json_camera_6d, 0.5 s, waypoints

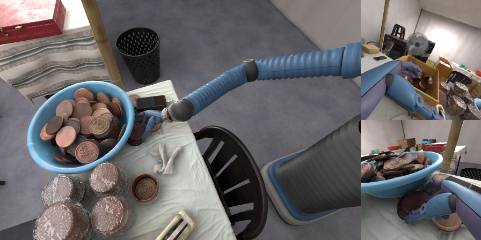R -175 61 850, -53 76 36, -64 -64 43, 44, tips 20 11 148, 24 109 143, 6 31 68, -9 28 62. L 169 348 307, -81 -15 57, 47 -75 47, 116, tips 15 27 139, 23 -111 142, 6 -111 142, -11 -111 137. Camera 785, -4 -49 -87
{"right": {"position": [-0.175, 0.061, 0.850], "rotation": [-0.559, 0.003, -0.829, -0.635, -0.644, 0.425], "gripper": 0.044, "thumb": [0.020, 0.011, 0.148], "index": [0.024, 0.109, 0.143], "middle": [0.006, 0.031, 0.068], "ring": [-0.009, 0.028, 0.062]}, "left": {"position": [0.169, 0.348, 0.307], "rotation": [-0.355, -0.643, -0.679, 0.468, -0.751, 0.466], "gripper": 0.116, "thumb": [0.015, 0.027, 0.139], "index": [0.023, -0.111, 0.142], "middle": [0.006, -0.111, 0.142], "ring": [-0.011, -0.111, 0.137]}}

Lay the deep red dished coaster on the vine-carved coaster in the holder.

{"right": {"position": [-0.167, 0.060, 0.849], "rotation": [-0.558, 0.004, -0.830, -0.636, -0.644, 0.425], "gripper": 0.028, "thumb": [0.020, 0.015, 0.149], "index": [0.024, 0.103, 0.144], "middle": [0.006, 0.031, 0.068], "ring": [-0.009, 0.029, 0.062]}, "left": {"position": [0.169, 0.348, 0.307], "rotation": [-0.354, -0.643, -0.680, 0.468, -0.751, 0.466], "gripper": 0.116, "thumb": [0.015, 0.027, 0.139], "index": [0.023, -0.111, 0.142], "middle": [0.006, -0.111, 0.142], "ring": [-0.011, -0.111, 0.137]}}
